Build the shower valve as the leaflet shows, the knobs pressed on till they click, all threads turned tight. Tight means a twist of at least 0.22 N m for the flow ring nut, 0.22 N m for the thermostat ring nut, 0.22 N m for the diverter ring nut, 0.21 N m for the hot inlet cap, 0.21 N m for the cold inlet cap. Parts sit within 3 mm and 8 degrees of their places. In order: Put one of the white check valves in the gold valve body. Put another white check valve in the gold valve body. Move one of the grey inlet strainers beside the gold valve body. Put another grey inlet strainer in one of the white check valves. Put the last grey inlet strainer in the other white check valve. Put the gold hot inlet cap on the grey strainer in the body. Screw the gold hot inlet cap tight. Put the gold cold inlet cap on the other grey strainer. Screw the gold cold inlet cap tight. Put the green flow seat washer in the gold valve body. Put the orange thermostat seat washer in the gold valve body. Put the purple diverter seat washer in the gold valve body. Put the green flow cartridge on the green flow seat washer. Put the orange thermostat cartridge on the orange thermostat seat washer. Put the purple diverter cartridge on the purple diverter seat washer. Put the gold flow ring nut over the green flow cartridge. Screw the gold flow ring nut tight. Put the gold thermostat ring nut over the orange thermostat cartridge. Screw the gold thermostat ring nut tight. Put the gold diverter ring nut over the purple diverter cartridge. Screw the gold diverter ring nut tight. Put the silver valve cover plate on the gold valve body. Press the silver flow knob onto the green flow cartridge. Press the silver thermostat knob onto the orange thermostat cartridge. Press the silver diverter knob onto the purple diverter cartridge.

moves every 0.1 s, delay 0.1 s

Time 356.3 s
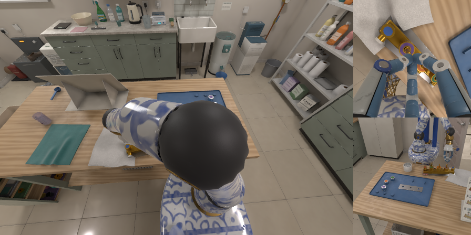C554 R453644325492595529576487564000t500494647i506504648m493504647e513536269 E496554

R506515481513463488500
R504520485513463486500
R503523490514464486500
R502522493513468486500
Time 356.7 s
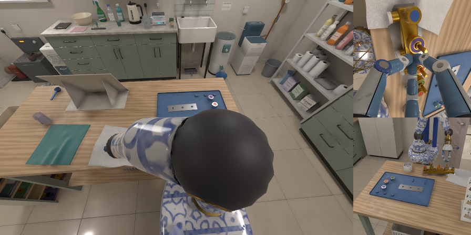C554 R455652318489590543525461589000t500494647i506504648m493504647e511537264 E496554

R502519496510474487500
R501515499508480490500
R500510500506487494500t500505497m505497497e490505494
R501505499503493496500i494497496
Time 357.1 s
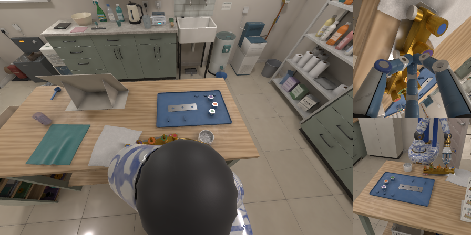C554 R455659316487585551484447583000t500494647i506504648m493504647e503540258 E496554

R501502500501497498500
Rt500504498
Ri495497497
hold
